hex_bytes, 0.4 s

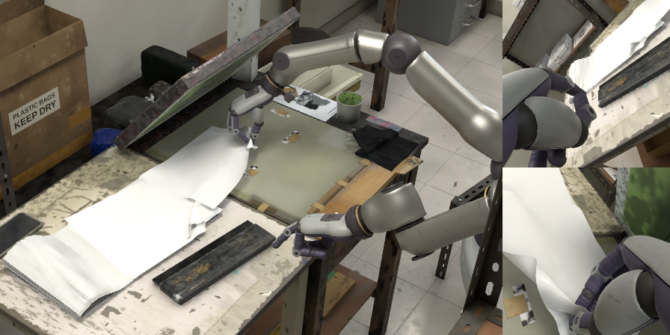R 30 1264 1808, 0 100 -9, -100 -1 -9, 0, tips 16 36 138, 22 49 130, 6 54 133, -13 61 134. L 148 1142 1210, -27 96 -12, 87 19 -45, 0, tips 36 -86 104, 29 -124 133, 6 -28 83, -11 -25 77. Camera 1321, 2 60 80, 100 -4 0

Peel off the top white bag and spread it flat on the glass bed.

4DB5D27E3816822866FFF800800800800800800800800800800800800543AE55EF76F8866E8FFF800800800800800800800800800800800800
